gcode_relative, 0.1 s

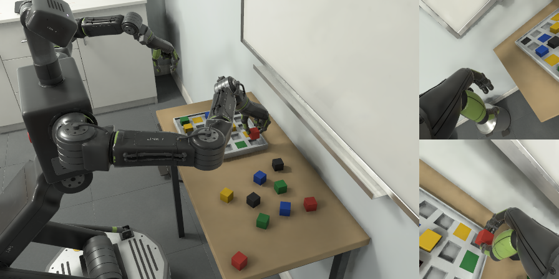R 614 -80 828, 0 1 -100, 100 -9 0, 25, tips 16 28 124, 24 68 125, 7 68 125, -10 43 56, -22 42 51. L 442 339 913, 0 0 -100, -100 9 0, 37, tips 15 -21 124, 23 -73 125, 6 -73 125, -10 -41 66, -21 -39 59. Base. Camera 45 -1077 1669, 30 74 -61, 92 -40 -3

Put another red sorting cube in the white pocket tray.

T1 G91 G1 X-0.2 Y0.1 Z-3.9 A0.0 B0.0 C0.0 S9.8
T2 G91 G1 X0.0 Y0.0 Z0.0 A0.0 B0.0 C0.0 S36.9
